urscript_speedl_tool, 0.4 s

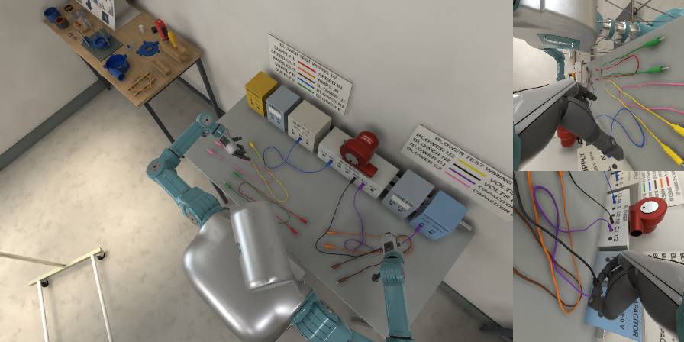R 423 1274 229, 59 80 11, -19 1 98, 2, tips 17 35 106, 19 58 108, 7 45 63. L -185 1213 664, 60 77 23, -36 0 93, 72, tips 15 12 123, 15 -105 124, 6 -44 74. Base. Camera 1358, -10 91 41, 99 11 0

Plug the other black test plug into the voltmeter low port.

speedl(in_tool([0.010, 0.155, 0.024, -0.59, 0.03, -0.79]), a=5) # right
rq_move(255) # right
set_thumb([0.000, 0.000, 0.000]) # right
set_index([0.000, 0.000, 0.000]) # right
set_middle([0.000, 0.000, 0.000]) # right
speedl(in_tool([0.000, 0.000, 0.000, 0.00, 0.00, 0.00]), a=5) # left
rq_move(64) # left
set_thumb([0.000, 0.000, 0.000]) # left
set_index([0.000, 0.000, 0.000]) # left
set_middle([0.000, 0.000, 0.000]) # left
set_base([0.000, 0.000, 0.000])
